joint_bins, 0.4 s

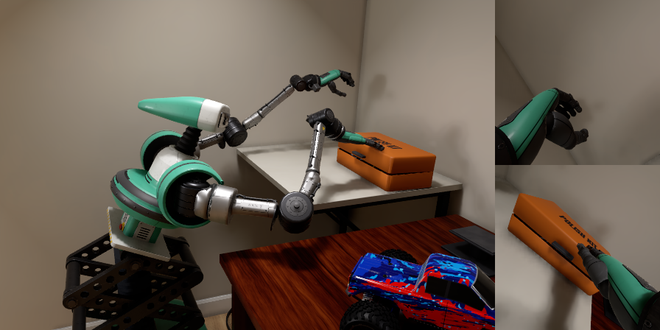R joints 106 33 -42 94 44 -93 35, 709 -165 80, 25 0 -97, 97 5 25, 32, tips 56 104 74, 27 146 95, 4 156 99, -17 146 96, -40 123 85. L joints 124 12 -34 42 25 -40 10, 900 191 274, 82 0 -58, -57 10 -81, 35, tips 15 -22 124, 22 -72 125, 4 -72 125, -13 -72 122, -28 -74 109. Torso joints 34. Base. Camera -102 -1298 498, 33 89 -31, 94 -35 1

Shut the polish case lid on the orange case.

124 129 128 130 128 130 129 80 128 128 128 128 128 128 129 126 130 127 128 128 128 128 128 128 128 128 127 128 129 128 92 128 128 128 128 128 128 128 128 128 128 128 128 128 128 128 128 128 128 128
